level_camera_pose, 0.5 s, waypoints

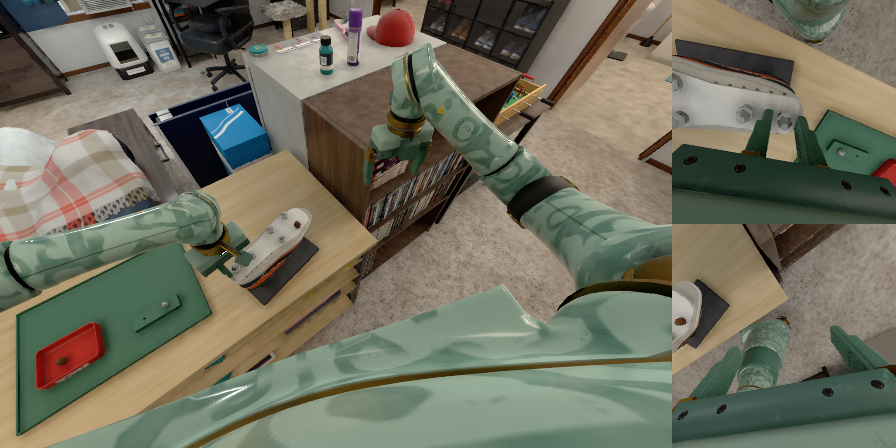R 129 398 408, 0 100 0, 95 0 31, 110. L -244 540 239, 0 100 0, -68 0 -73, 28. Base. Camera 711, 0 83 56, 100 0 0
R532599352500600500595500531110 L439635310500600500432500427028 B500500500

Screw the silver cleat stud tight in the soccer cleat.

L439635310500600499529500404028
